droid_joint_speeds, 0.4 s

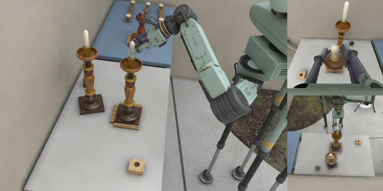R joints -50 108 53 122 97 86 -61, 701 -146 389, 72 -22 -66, -29 -96 0, 43. Torso joints 603. Camera 893 771 978, -20 -72 -66, -98 21 7

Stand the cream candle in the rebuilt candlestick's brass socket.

[-0.06, 0.00, -0.08, 0.09, -0.06, 0.04, -0.04, 0.64, 0.000]
